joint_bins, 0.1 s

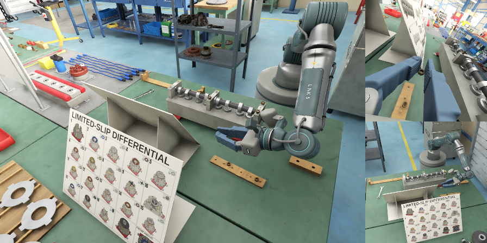R joints -12 52 79 -66 89 -50, 657 -99 132, -6 -95 -31, -100 4 6, 12. Torso joints 83. Base. Camera 1151 114 633, -61 -46 -64, -56 83 -7

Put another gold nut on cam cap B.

130 117 144 126 125 131 28 128 128 128 128
